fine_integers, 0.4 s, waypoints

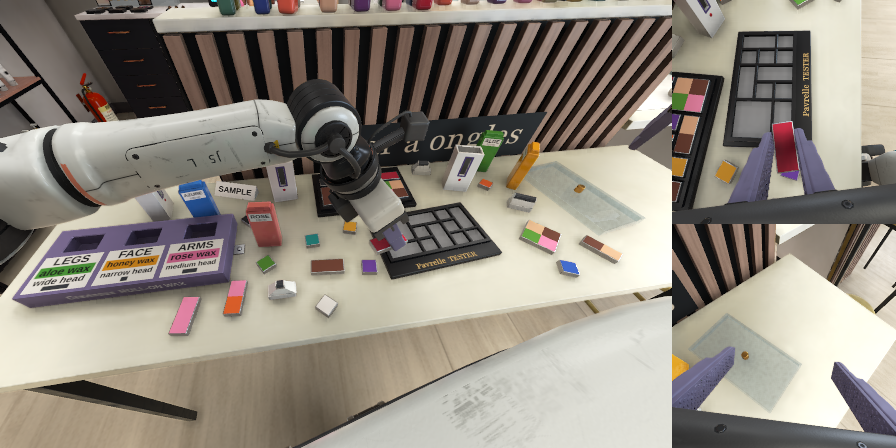R 283 -741 181, 26 -56 -79, -91 -42 0, 128. L 374 -220 84, 1 -46 -89, -100 -5 1, 28. Base. Camera 144 -28 430, 62 -24 -75, -35 -94 0
28261,-74129,18060,22606,-14362,7757,12800,37365,-21994,8401,19976,-19051,4830,2799,0,0,0

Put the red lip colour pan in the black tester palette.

28264,-74126,18061,22613,-14363,7761,12800,36884,-26939,5929,18003,-20482,4582,2364,-21,0,0
